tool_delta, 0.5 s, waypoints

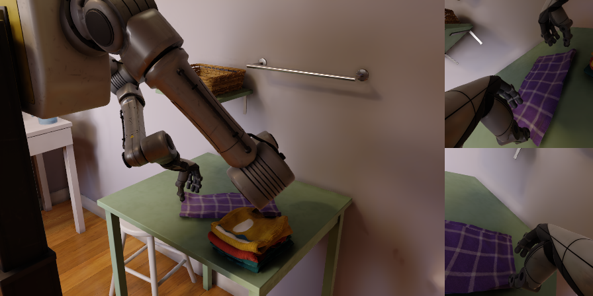R 149 580 1098, 1 100 5, 43 -5 90, 44, tips 14 21 134, 25 81 135, 7 81 135, -11 81 131. L -106 583 1088, 2 100 5, -52 5 -85, 49, tips 13 -18 134, 25 -84 136, 7 -83 135, -11 -84 131. Base. Camera 662, 0 36 93, 100 0 0

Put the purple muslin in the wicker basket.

R547485483501497549500t500500499i500501500m500500500r500500500 L493409491499504570500t500500500i500499500m500500500r500500500 B500500500
